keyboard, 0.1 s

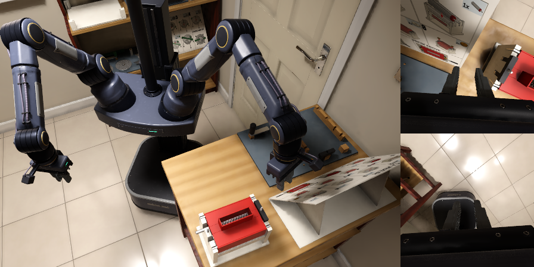R -504 857 485, 0 100 0, -99 0 16, 24. L 234 768 409, 13 98 -16, -76 0 -65, 28. Base. Camera 969, -2 79 62, 100 3 0

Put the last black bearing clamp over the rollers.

L> d13 f4 w11 q4
